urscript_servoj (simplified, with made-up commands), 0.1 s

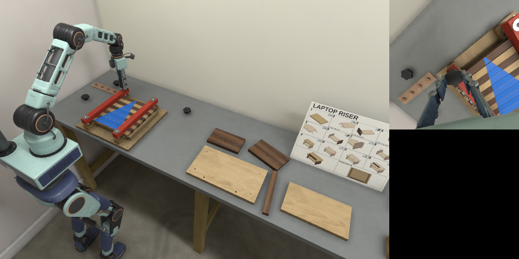R joints -3 46 11 75 -8 60 39, 622 105 129, 0 0 -100, -41 -91 0, 42. Torso joints 403. Base. Camera -329 -909 991, 64 34 -68, 49 -87 2
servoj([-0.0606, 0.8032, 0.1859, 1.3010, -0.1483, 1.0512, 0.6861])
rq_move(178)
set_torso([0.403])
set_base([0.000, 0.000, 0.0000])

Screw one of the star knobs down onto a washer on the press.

servoj([-0.1428, 0.7982, 0.0569, 1.2972, -0.0533, 1.0524, 1.1486])
rq_move(194)
